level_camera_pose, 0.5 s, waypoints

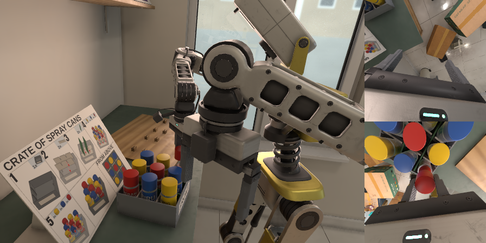R 21 403 701, 0 100 0, -49 0 87, 42. L 64 258 327, 0 100 0, 68 0 -73, 110. Base. Camera 566, 2 38 92, 100 -6 0
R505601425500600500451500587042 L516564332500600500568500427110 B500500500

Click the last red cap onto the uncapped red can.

R505611425500600500451500587033
